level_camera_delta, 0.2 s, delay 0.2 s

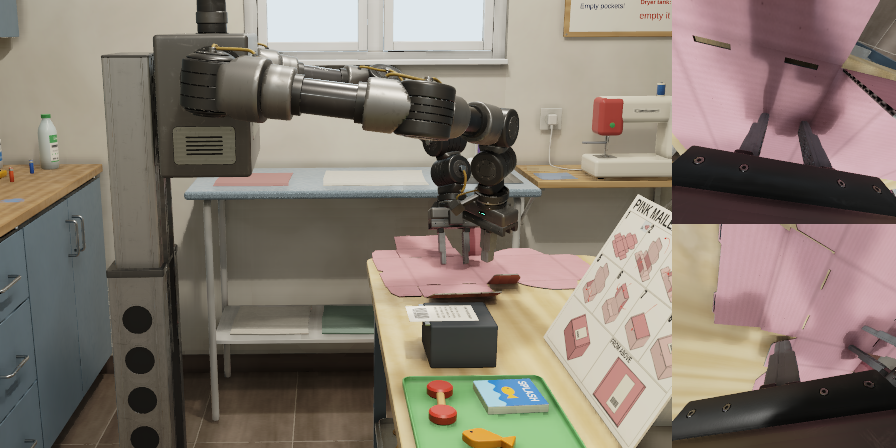R 315 463 1667, 2 97 24, -61 -18 77, 0. L 275 527 1864, 2 94 -34, 100 0 7, 42. Base. Camera 1385, 0 23 97, 100 1 0

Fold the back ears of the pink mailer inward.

R540515468494545513501 L500496509500498500500 B500500500
